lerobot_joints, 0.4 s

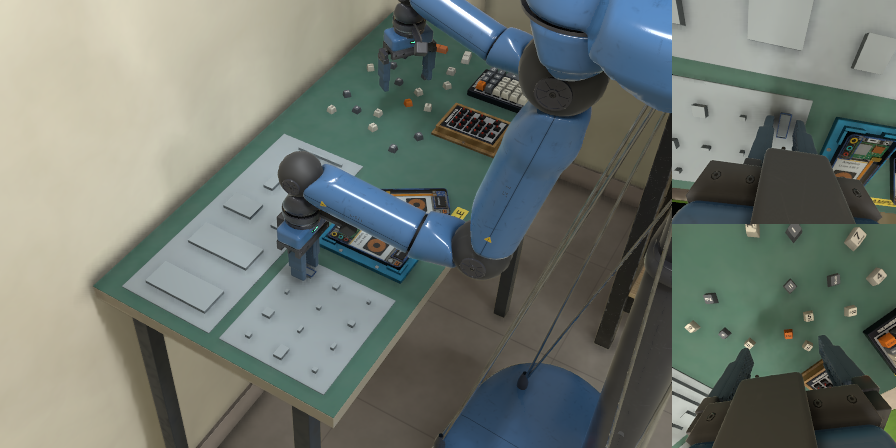R joints 2 26 78 0 -104 28, 590 -235 967, 0 0 -100, -50 -87 0, 94. L joints 12 5 99 0 -104 -8, 454 297 917, -1 0 -100, 7 -100 0, 29. Torso joints 794. Base. Camera -253 1144 2128, 42 -57 -71, -80 -60 0
{"right_j1.pos": 2.2, "right_j2.pos": 26.2, "right_j3.pos": 77.9, "right_j4.pos": 0.1, "right_j5.pos": -104.2, "right_j6.pos": 27.9, "right_grip.pos": 100, "left_j1.pos": 12.2, "left_j2.pos": 4.7, "left_j3.pos": 99.2, "left_j4.pos": -0.2, "left_j5.pos": -104.3, "left_j6.pos": -8.0, "left_grip.pos": 31, "t1.pos": 794.0, "forward.pos": 0.0, "left.pos": 0.0, "turn_left.pos": 0.0}

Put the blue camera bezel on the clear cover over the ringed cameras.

{"right_j1.pos": 2.2, "right_j2.pos": 26.2, "right_j3.pos": 77.9, "right_j4.pos": 0.1, "right_j5.pos": -104.2, "right_j6.pos": 27.9, "right_grip.pos": 100, "left_j1.pos": 12.2, "left_j2.pos": 4.8, "left_j3.pos": 99.1, "left_j4.pos": -0.2, "left_j5.pos": -104.2, "left_j6.pos": -8.0, "left_grip.pos": 11, "t1.pos": 794.0, "forward.pos": 0.2, "left.pos": -0.1, "turn_left.pos": 0.0}
